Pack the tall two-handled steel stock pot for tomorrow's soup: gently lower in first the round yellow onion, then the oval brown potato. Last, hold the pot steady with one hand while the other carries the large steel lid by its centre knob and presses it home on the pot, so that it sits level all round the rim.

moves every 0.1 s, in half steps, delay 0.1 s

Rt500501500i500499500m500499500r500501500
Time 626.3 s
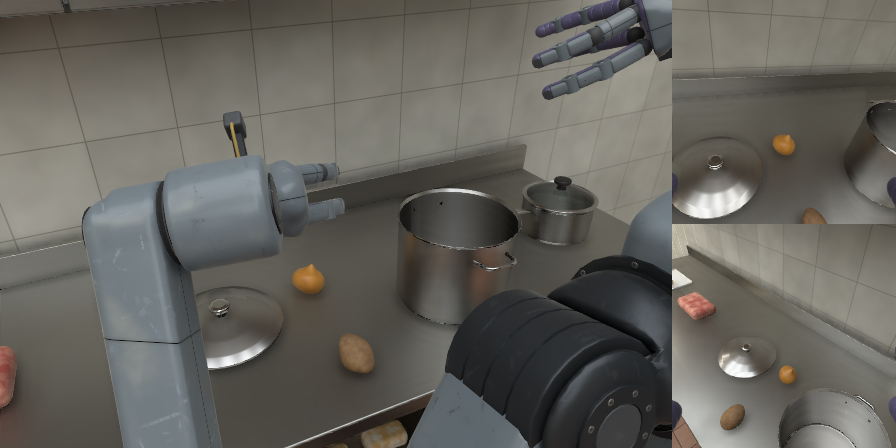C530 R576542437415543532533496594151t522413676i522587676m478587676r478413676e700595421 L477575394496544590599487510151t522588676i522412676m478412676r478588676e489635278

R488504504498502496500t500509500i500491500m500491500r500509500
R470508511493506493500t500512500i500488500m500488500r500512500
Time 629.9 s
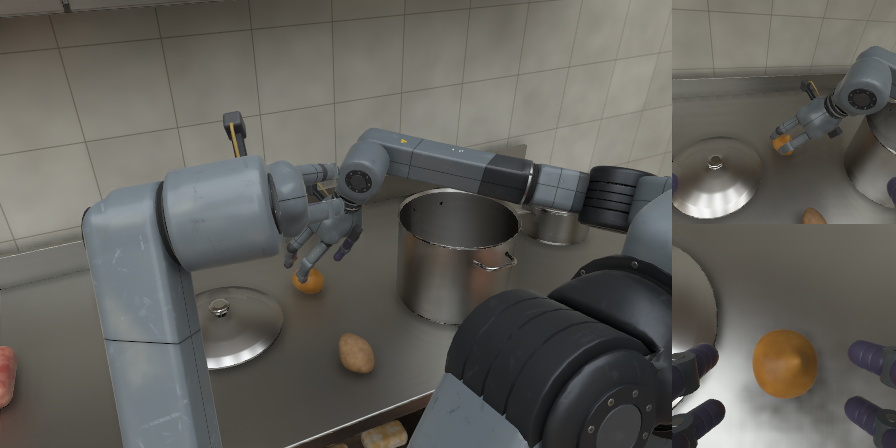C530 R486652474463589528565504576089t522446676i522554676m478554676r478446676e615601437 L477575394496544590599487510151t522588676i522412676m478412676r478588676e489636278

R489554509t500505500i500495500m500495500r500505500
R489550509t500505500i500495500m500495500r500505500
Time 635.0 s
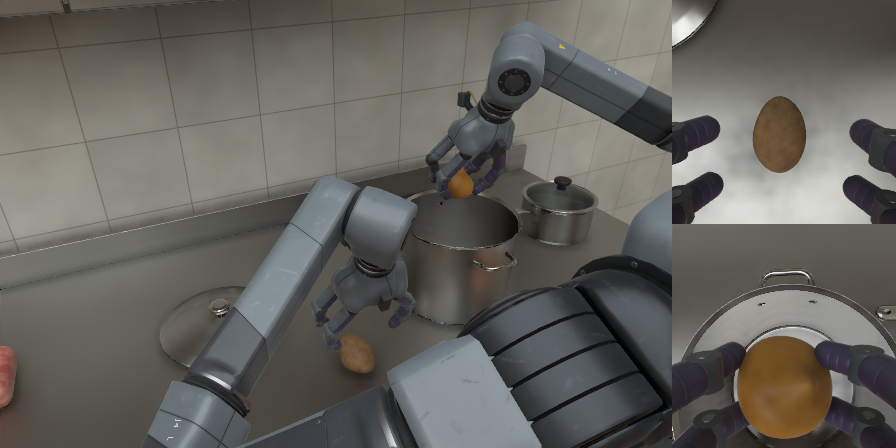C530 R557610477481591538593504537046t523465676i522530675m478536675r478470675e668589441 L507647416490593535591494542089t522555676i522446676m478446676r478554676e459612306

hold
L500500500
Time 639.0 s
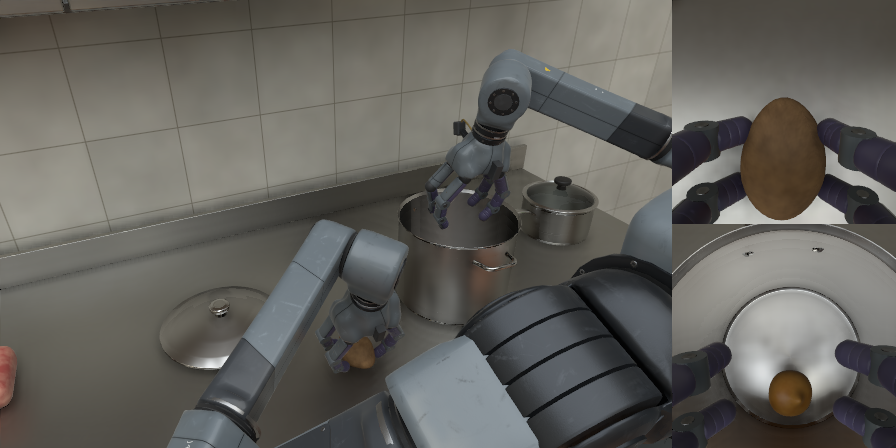C530 R559623472486596525593504536071t523455676i522545676m478545676r478454676e669592440 L506664420490593535590494542042t522531676i522470676m478466676r478533676e461616305

R514450568491492528500 L512408528500504500500m500522494e504510557
R521466568479490527500 L519412543498506499500e510514577
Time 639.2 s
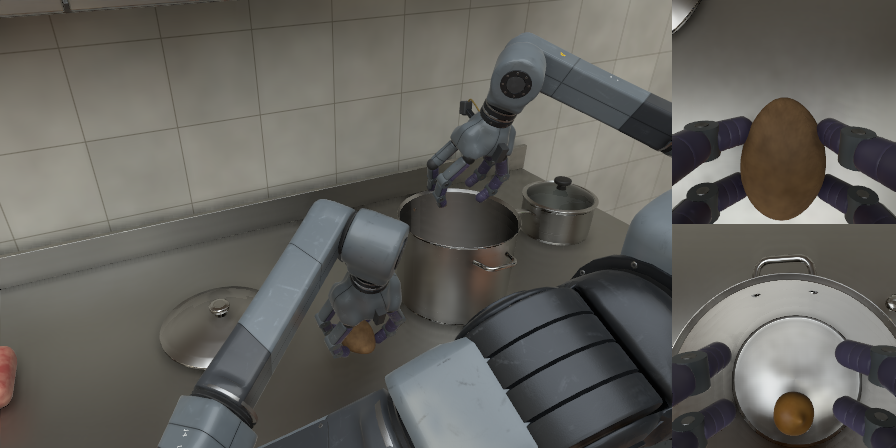C530 R559613480475592529591512539071t523455676i522545676m478545676r478454676e672591439 L506653421490593536591494541041t522531676i522470676m478467676r478533676e461615308

R521476568475488526500 L523416555500508500500e514512595
R519484567474490523500 L529418564500508500500
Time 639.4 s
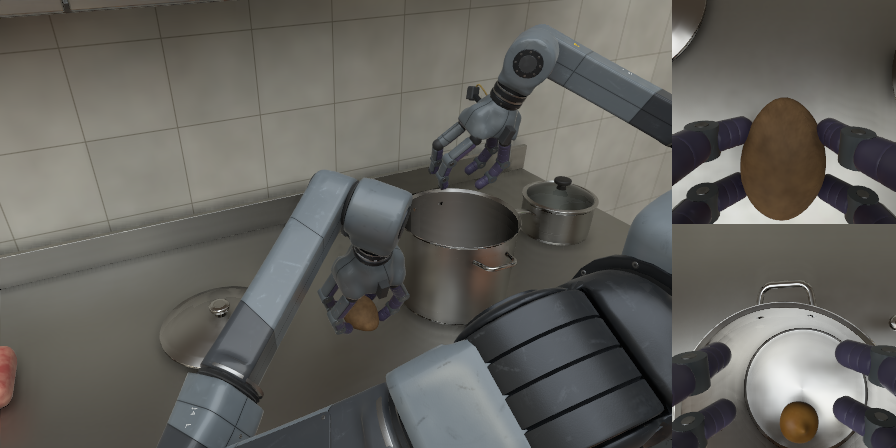C530 R560609487465591521588524541071t523455676i522545676m478545676r478454676e675591438 L508644425492593536592493539041t522531676i522470676m478467676r478533676e462617316

R519490564474490523500 L532420566500510500500
R519494564475488526500 L534422567500512500500
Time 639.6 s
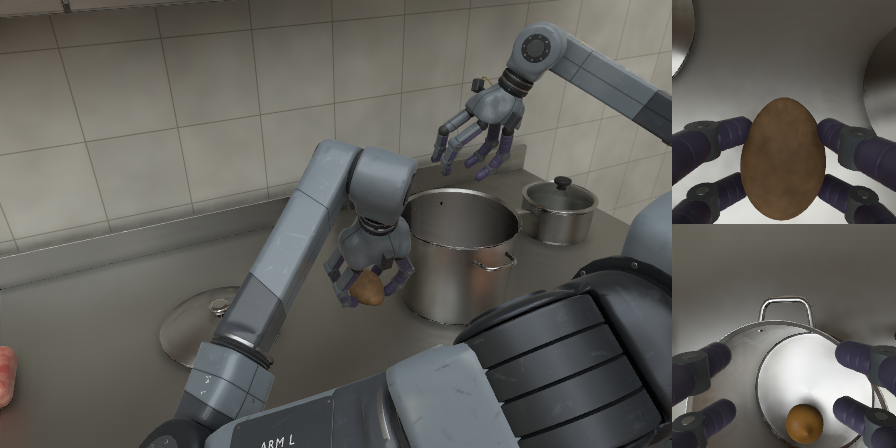C530 R562607494456589510584536541071t523455676i522545676m478545676r478454676e674592438 L511635432493593536593493536041t522531676i522470676m478467676r478533676e464618328

R520504563475488526500 L541428567502512501500
R519512564474490523500 L545430568502514501500e524464595
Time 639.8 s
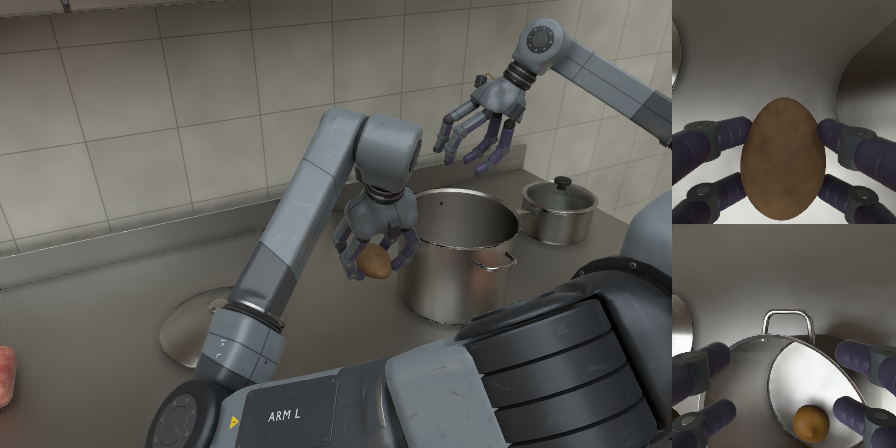C530 R564606501447585499577548541071t523455676i522545676m478545676r478454676e672594439 L515626440494593536594493532041t522531676i522470676m478467676r478533676e466616340

R517522563474490523500 L550434569500516500500e511436586
R515532562475490522500 L554442567501518498500e503416576
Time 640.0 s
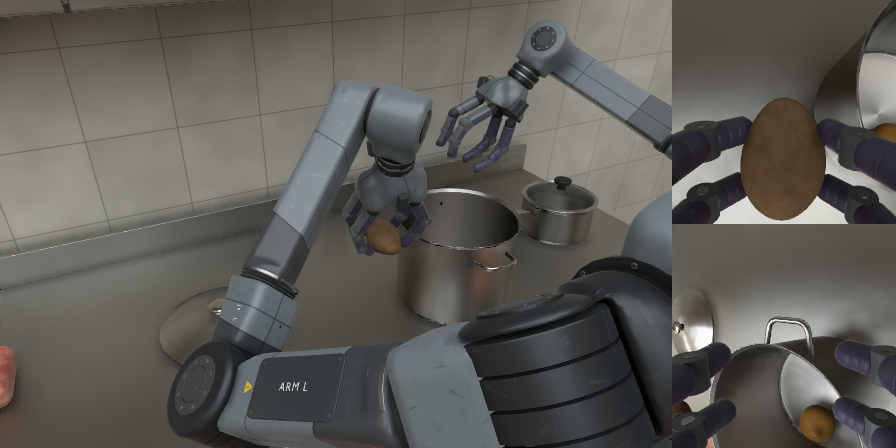C530 R566607507440579488571559538071t523455676i522545676m478545676r478454676e668595440 L520619447496593536596494527041t522531676i522470676m478467676r478533676e469612351

R513536555479492520500 L553458557503518500500e506432558
R508532545483494517500 L550470547503516500500e519460550
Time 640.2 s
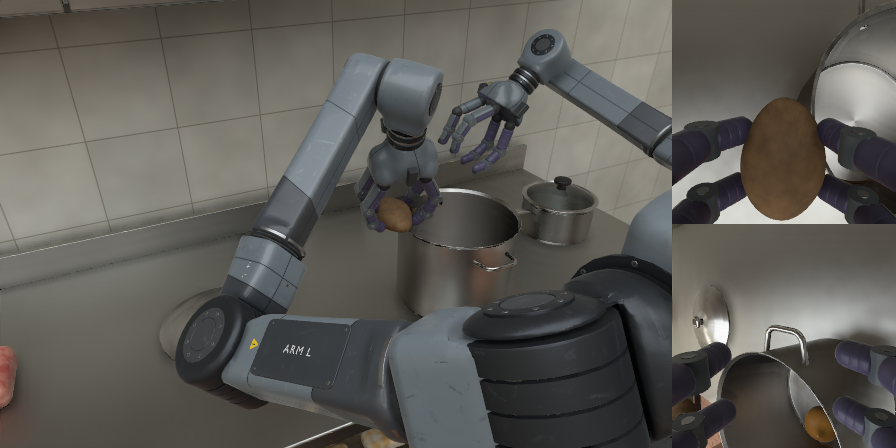C530 R567609512435574480565567536071t523455676i522545676m478545676r478454676e662595441 L525614453498593535597494523041t522531676i522470676m478467676r478533676e470603360

R504532537485494514500 L552478541501516498500
R488540524486494512500 L562488541501520498500
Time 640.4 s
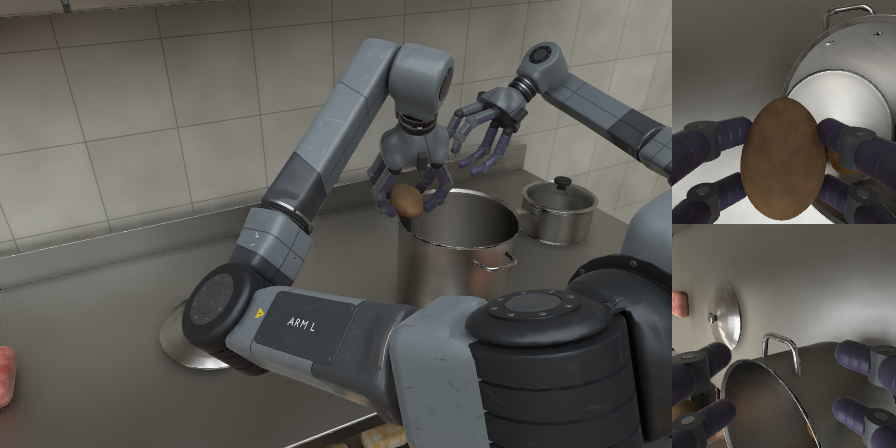C530 R569614519430565471557576531071t523455676i522545676m478545676r478454676e655594443 L532609461500593536599494515041t522531676i522470676m478467676r478533676e472598366

R471550514488496511500 L574498544503524500500
R463548501493498507500 L581504544501526498500
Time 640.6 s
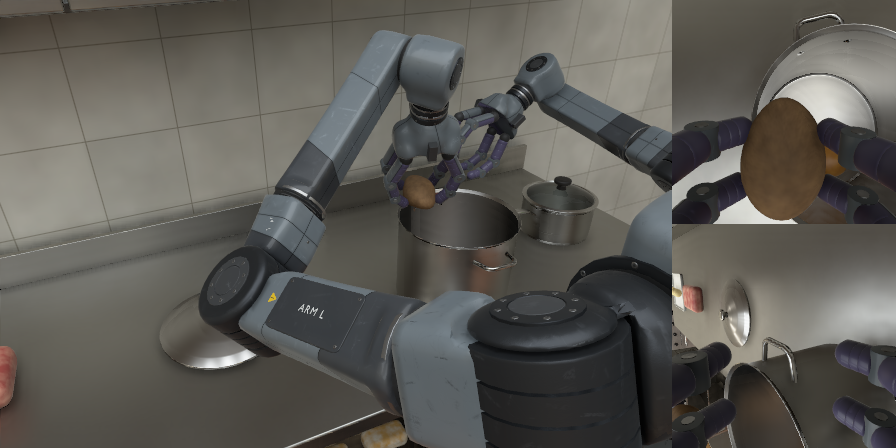C530 R568618522427559465552581528071t523455676i522545676m478545676r478454676e647591444 L539607465503593536600494507041t522531676i522470676m478467676r478533676e476596371

R466534489 L584506544501526498500e552500544
R479518488 L574508534503522500500
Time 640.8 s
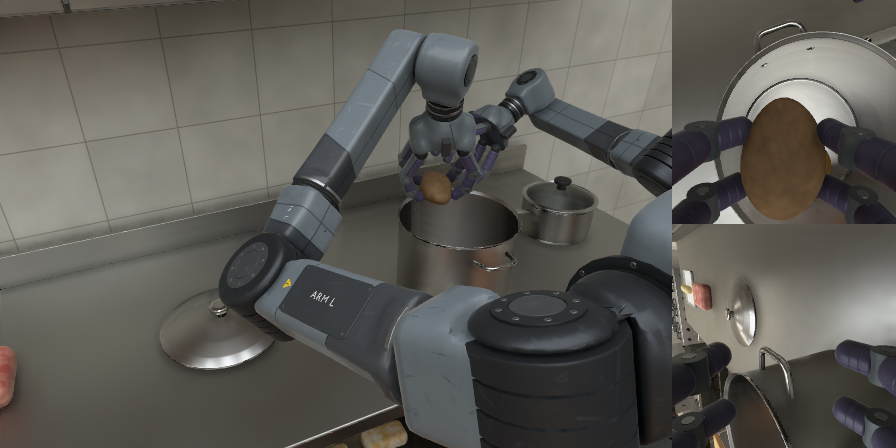C530 R564623522426555462549584526071t523455676i522545676m478545676r478454676e641590445 L548608471507593535600494497041t522531676i522470676m478467676r478533676e481595377

L554504523503516500500
L528500512503510500500
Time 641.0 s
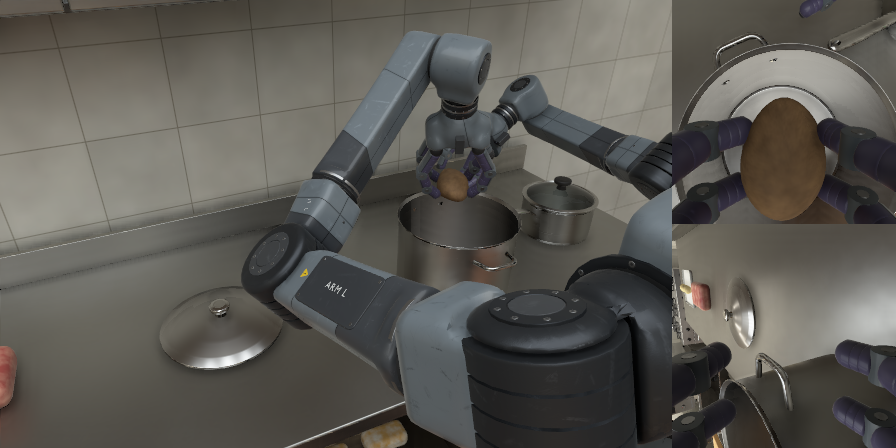C530 R561625521426555462549583526071t523455676i522545676m478545676r478454676e641592444 L555609474510593534599493490041t522531676i522470676m478467676r478533676e487595381

hold
L498500499501500498500
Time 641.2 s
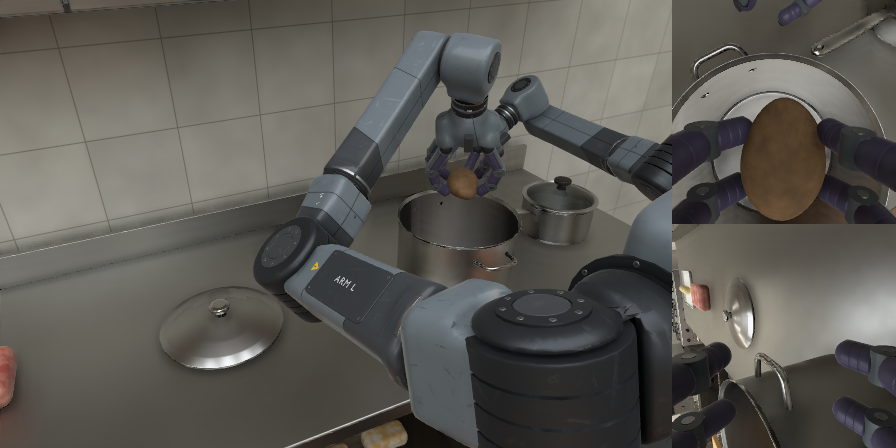C530 R561625521426555462549583526071t523455676i522545676m478545676r478454676e641593444 L560609476511593534599494485041t522531676i522470676m478467676r478533676e489594383

hold
hold
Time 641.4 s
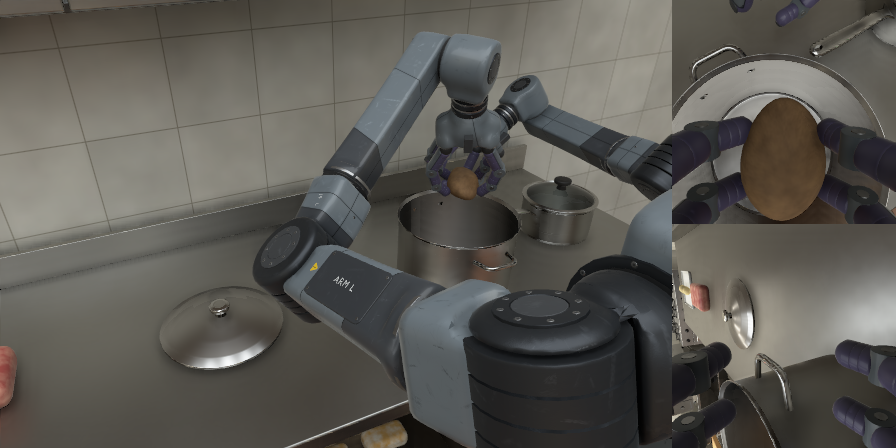C530 R561625521426556462549583526071t523455676i522545676m478545676r478454676e641593444 L560610477512593535599493484041t522531676i522470676m478467676r478533676e489594383

L502510501
L499528504
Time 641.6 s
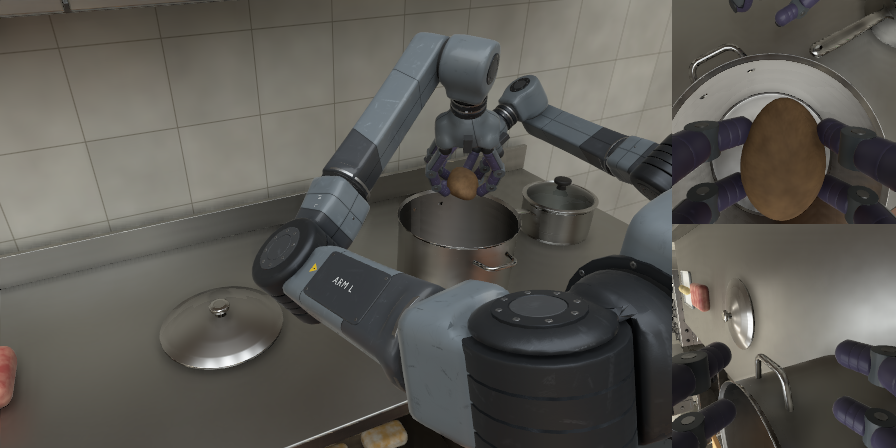C530 R561625521426556462549583526071t523455676i522545676m478545676r478454676e641593444 L560610477512593535599493485041t522531676i522470676m478467676r478533676e489595382

R498500499 L499550509
L500568514
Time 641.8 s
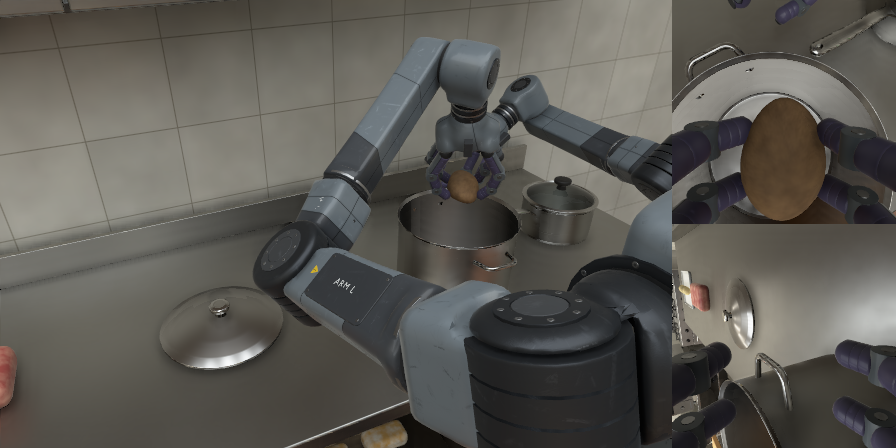C530 R561625521426555462549583526071t523455676i522545676m478545676r478454676e641593444 L560613477512593535599493484041t522531676i522470676m478467676r478533676e489596382

L503582517e506538487
L503584517
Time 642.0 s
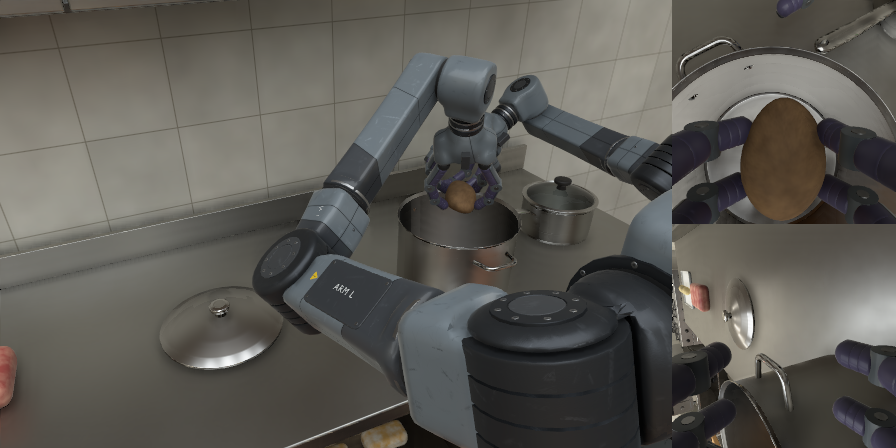C530 R561625521426556462549583526071t523455676i522545676m478545676r478454676e641593444 L560618478512593535599493484041t522531676i522470676m478467676r478533676e489599381

L503584517
L501584516
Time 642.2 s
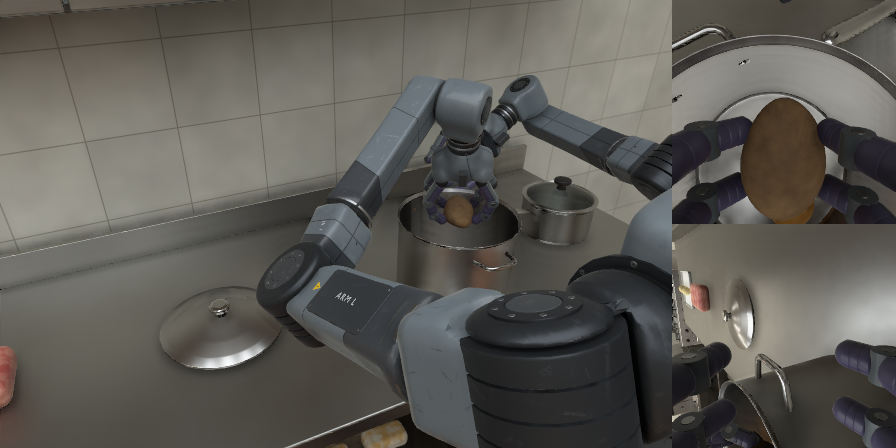C530 R561625521426556462549583526071t523455676i522545676m478545676r478454676e641593444 L560628480512593534599493485041t522531676i522470676m478467676r478533676e490603380

L501584513
L502584511
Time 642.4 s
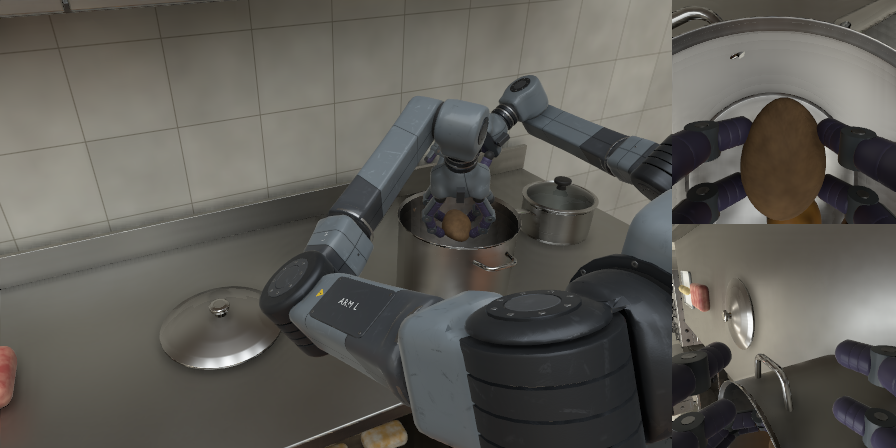C530 R561625521426556462549583526071t523455676i522545676m478545676r478454676e641593444 L561639483512593534599493485041t522531676i522470676m478467676r478533676e491606379

L500582507e509536484
L502576501
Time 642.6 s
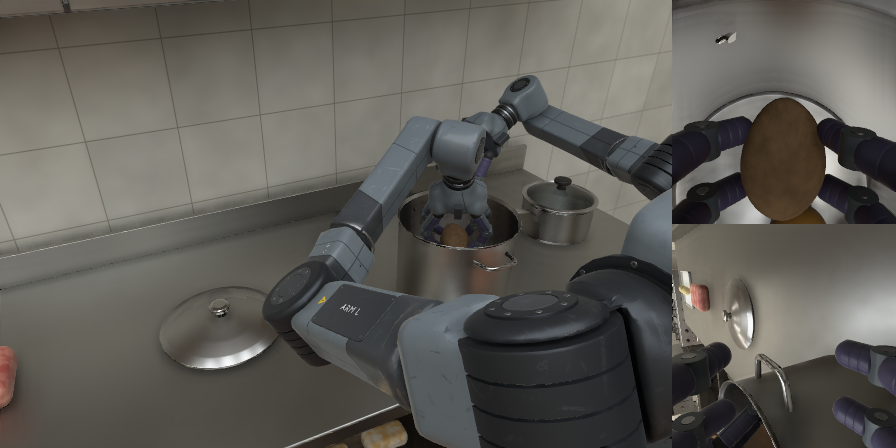C530 R561625521426556462549583526071t523455676i522545676m478545676r478454676e641593444 L561647484512593534599493485041t522531676i522470676m478467676r478533676e492609378

L501560498
L501538498
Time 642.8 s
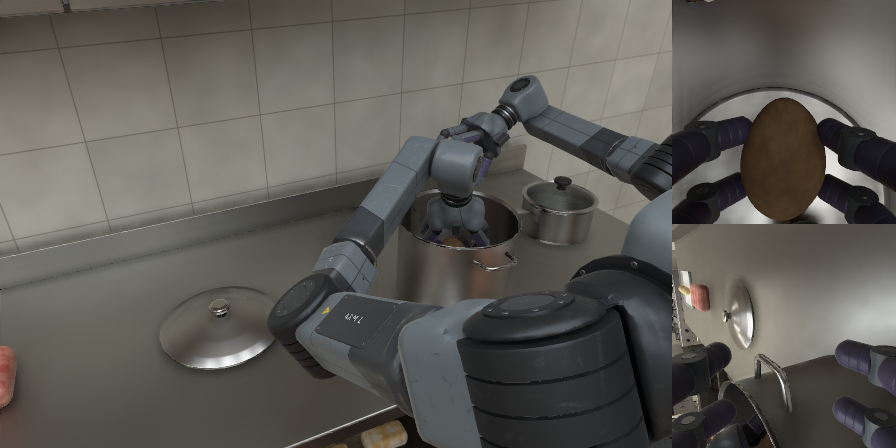C530 R561626521426556462549583526071t523455676i522545676m478545676r478454676e641593444 L561658485512593534599493485041t522531676i522470676m478467676r478533676e493613376

L498526499
L498520499
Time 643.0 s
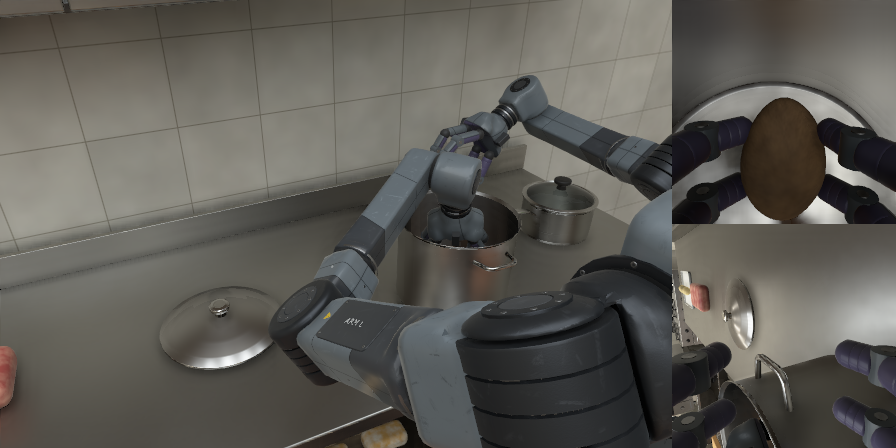C530 R561626521426556462549583526071t523455676i522545676m478545676r478454676e641593444 L561662484512593534599493484041t522531676i522470676m478467676r478533676e493614375

L498514499
hold
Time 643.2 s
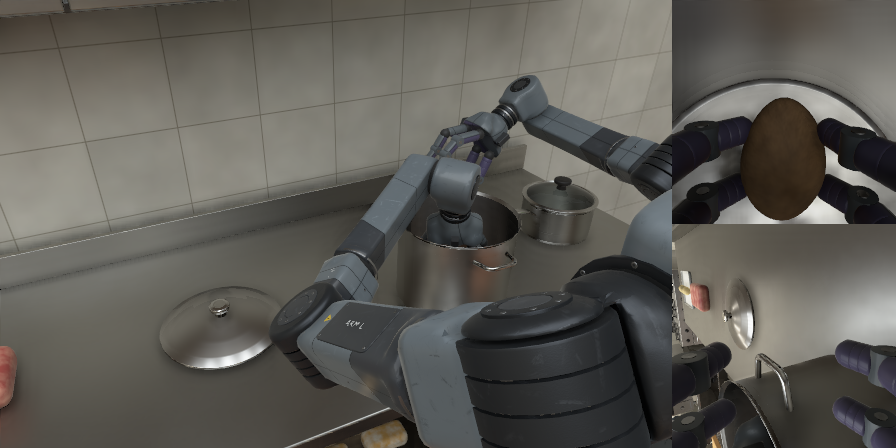C530 R561625521426556462549583526071t523455676i522545676m478545676r478454676e641593444 L561665484512593535599493485041t522531676i522470676m478467676r478533676e493615375

hold
Rt499506500i500494500m500494500r500506500 Lt500491497i500514496m500514496r500486496
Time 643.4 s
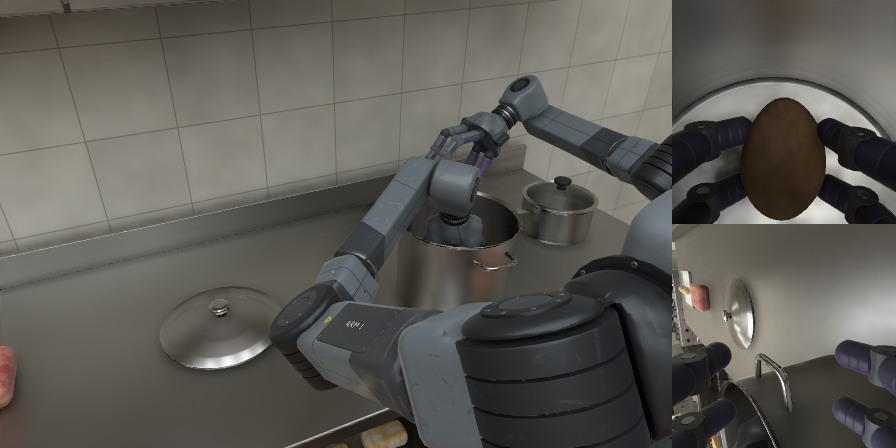C530 R561625521426556462549583526071t523455676i522545676m478545676r478454676e641593444 L561666484512593535599493485041t522531676i522470676m478467676r478533676e493615375

Rt499512500i500488500m500488500r500512500 L501498498t500498499i500503499m500504499r500497499
Rt500512500i500488500m500488500r500512500 Lt500501500i500499500m500499500r500501500
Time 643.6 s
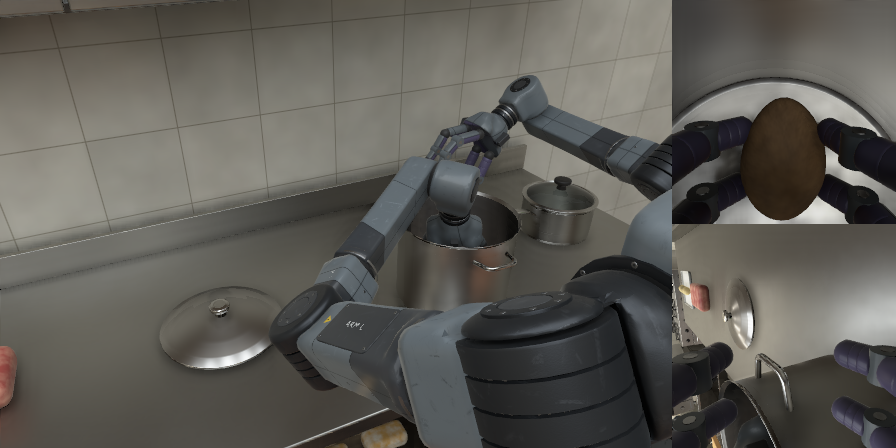C530 R561625521426556462549583526069t522456676i522544676m478544676r478455676e641593444 L561666484512593535599493485042t522531676i522470676m478466676r478533676e493615375

Rt500512500i500488500m500488500r500512500 L500494500t500502500i500498500m500498500r500502500
Rt500512500i500488500m500488500r500512500 L500478500t500503500i500497500m500497500r500503500
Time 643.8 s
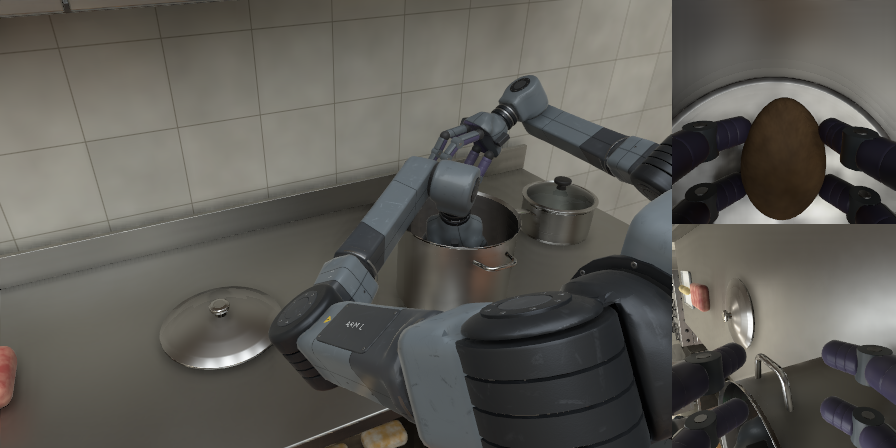C530 R561626521426556462549583526049t522467676i522534676m478535676r478465676e641593444 L561666484512593535599493485045t522532676i522468676m478465676r478535676e493615375

Rt500501500i500498500m500499500r500501500 L500456500t500505500i500494500m500495500r500505500
Rt500508498i500488497m500488497r500512497 L500430497t500510500i500489500m500489500r500510500
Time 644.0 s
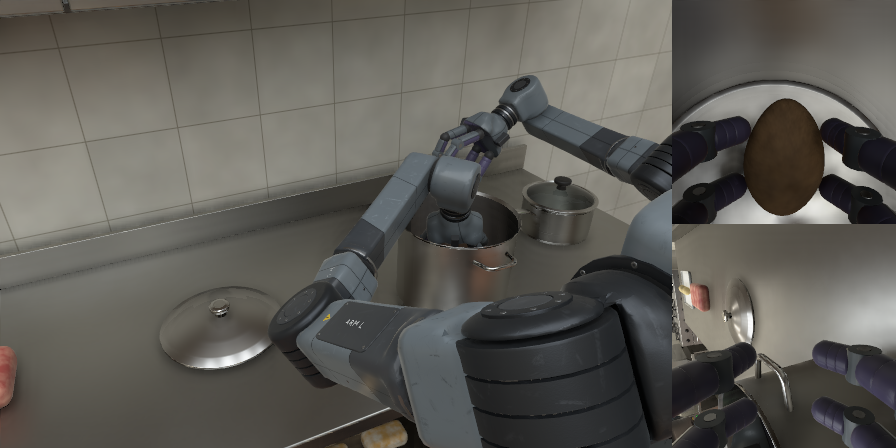C530 R561625521426556462549583526034t522474676i522528676m478528676r478472676e641593444 L561663484512593535599493484048t522534676i522467676m478463676r478536676e493614375

Rt500503500i500497500m500497500r500503500 L499408494m500493500r500507500e494474513
Rt500504500i500496500m500496500r500504500 L498396489t500506500
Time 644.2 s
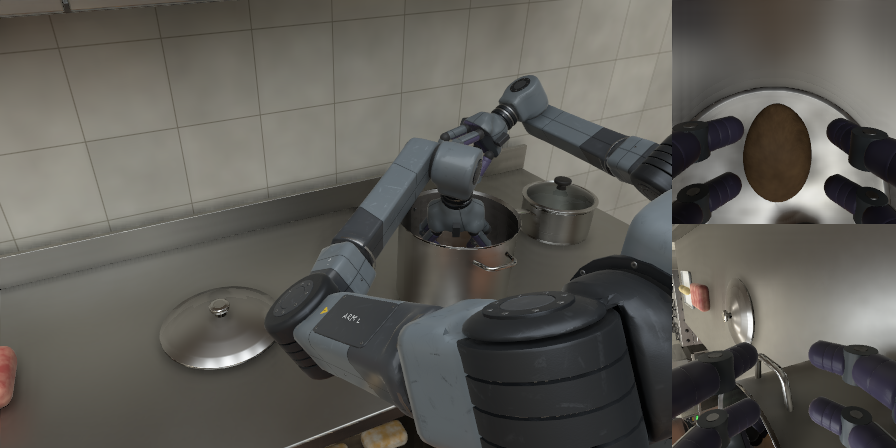C530 R561626521426556462549583526029t522476675i522524675m478524675r478476675e641593444 L561654484512593535599493485060t522540676i522460676m478457676r478542676e492612376

Rt500504499i500494499m500494499r500506499 L498394482i500497500
Rt500515494i500478492m500478492r500522492 L498394479
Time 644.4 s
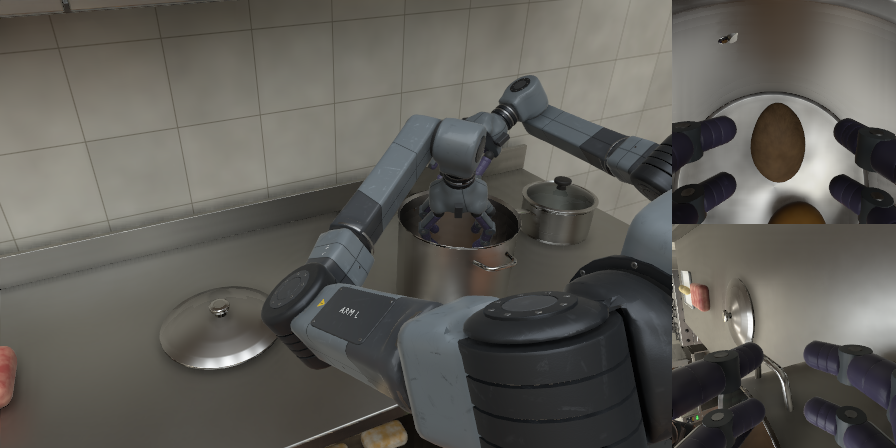C530 R561625521426555462549583526026t522477676i522523675m478523675r478476675e641593444 L561642483512593535599493485067t522543676i522457676m478456676r478544676e491609377

Rt500503499i500496499m500496499r500504499 L496394475
Rt500495502i500507503m500507503r500493503 L481398472500494500500e487468505
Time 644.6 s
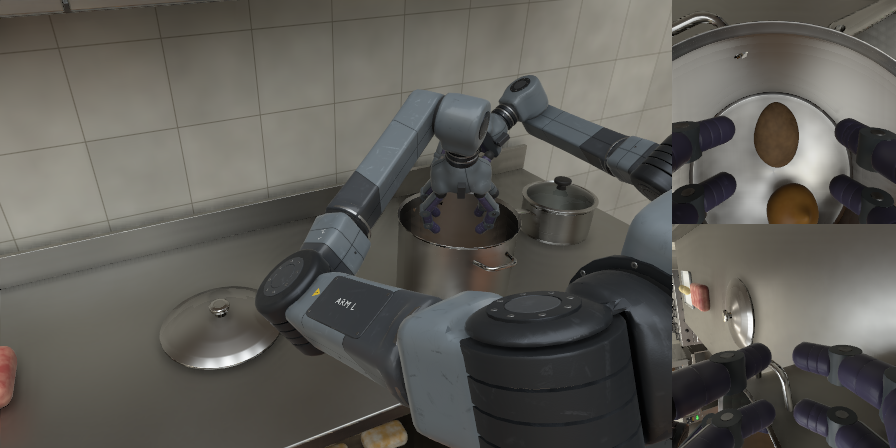C530 R561625521426555462549583526005t522486672i522511671m478511671r478489671e641593444 L560631480512593535599493485068t522544676i522456676m478456676r478544676e490604379

R497500498 L462410471499488502500
R484510491498500499500t500495502 L433438470499482502500
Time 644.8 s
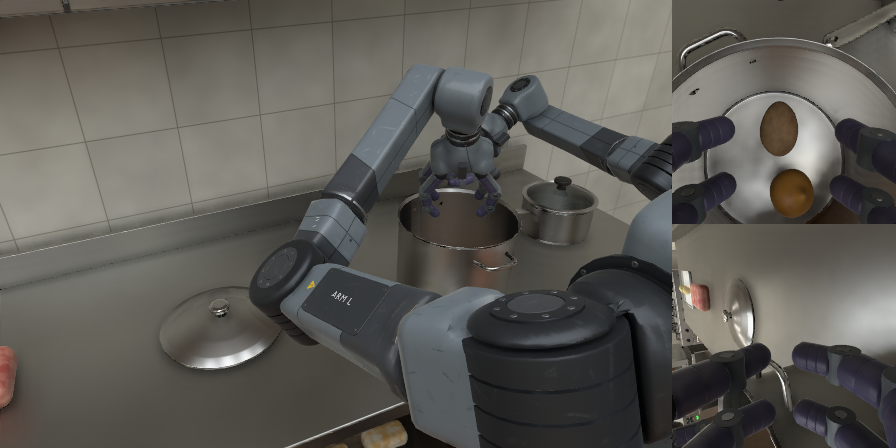C530 R561625521426555462549583526018t522480675i522518675m478518675r478481675e641593444 L558620477511593536599493487068t522544676i522456676m478456676r478544676e488600379

R471520485 L407466472500476503500
R458530480 L393486475500472503500
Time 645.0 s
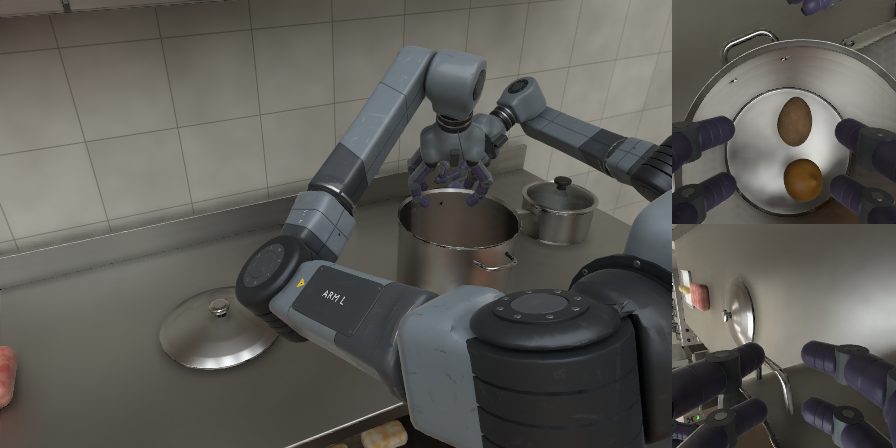C530 R559627519426555462549583525025t522478676i522522676m478522676r478478676e640593444 L549614474507593537600494495068t522544676i522456676m478456676r478544676e484598377

R454532478501500498500 L393490475500472503500e453500455
R464526482 L393494475500472503500e457502453
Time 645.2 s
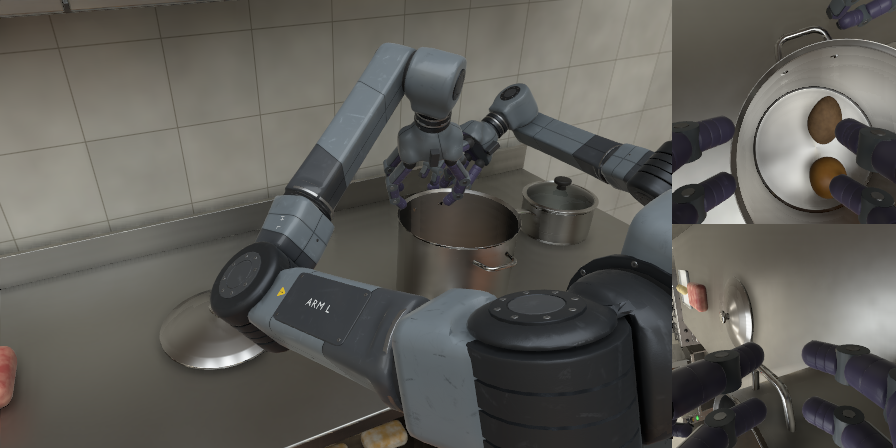C530 R554630517426556462550583526025t522478676i522522676m478522676r478477676e640596443 L537612471502592538600495506068t522544676i522456676m478456676r478544676e478597372

R478518487500500500500 L396498474500472503500e457500450
R489508492 L396498474502474504500e459496450
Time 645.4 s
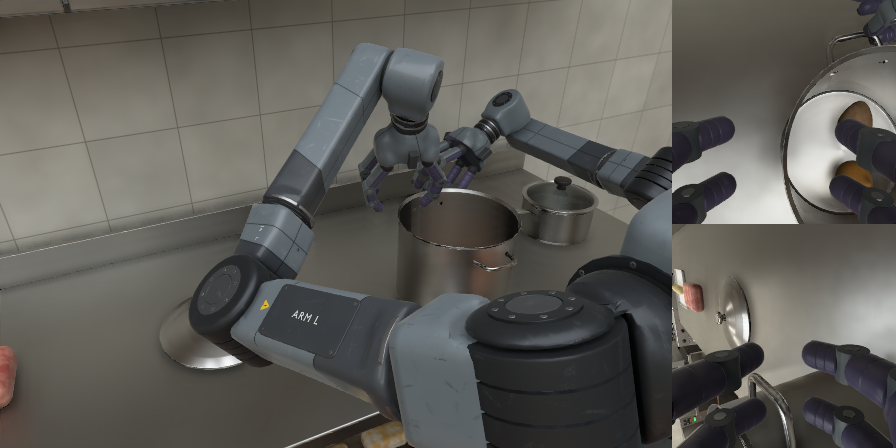C530 R550633515427556462550583526025t522478676i522522676m478522676r478477676e639598442 L525612468498592539599496516068t522544676i522456676m478456676r478544676e473597367

L393502475501476506500e460498445
L393506475499476504500
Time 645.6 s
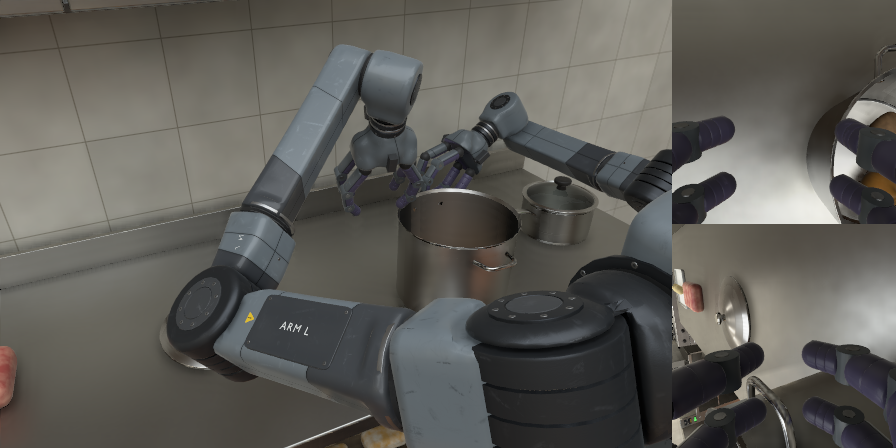C530 R549634515427556462550583526025t522478676i522522676m478522676r478477676e639599442 L517612466494592539597497524068t522544676i522456676m478456676r478544676e468597361

L395510476500478503500
L395512476500480503500
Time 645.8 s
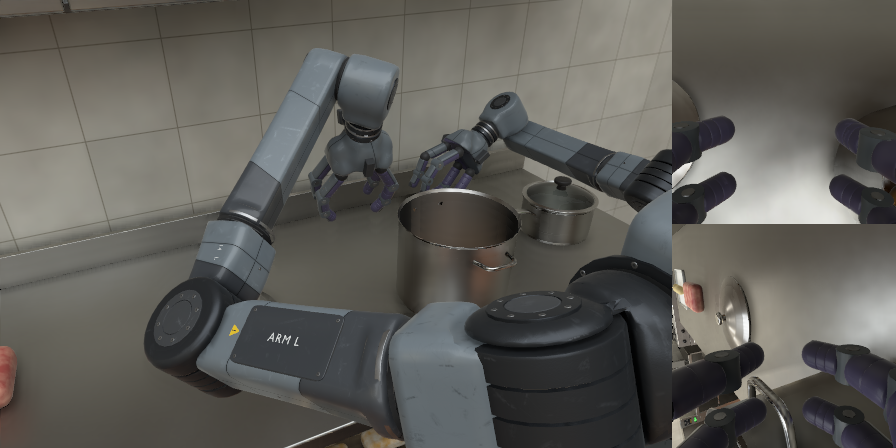C530 R549634515427556462550583526025t522478676i522522676m478522676r478477676e639599442 L502613463488592538594498534068t522544676i522456676m478456676r478544676e464597355

L396518474500482503500
L396520474502484501500
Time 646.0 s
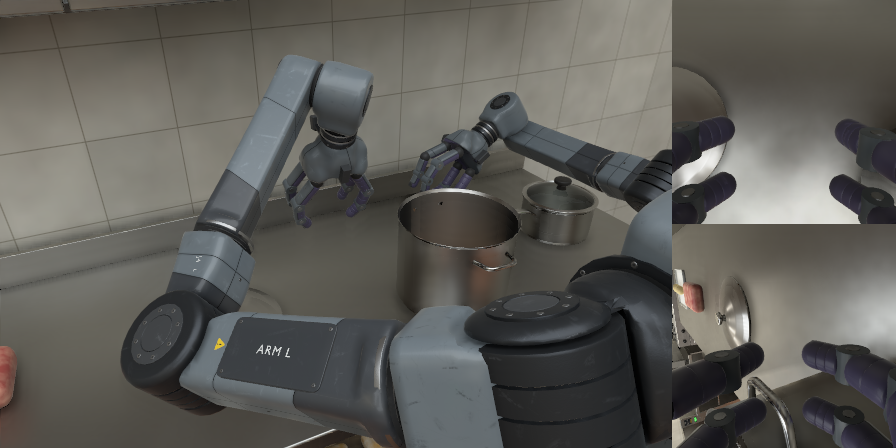C530 R549634515427556462550583526025t522478676i522522676m478522676r478477676e639599442 L493614461485591538592498540068t522544676i522456676m478456676r478544676e460596349

L398526475502484501500e482504446
L398532475500486503500
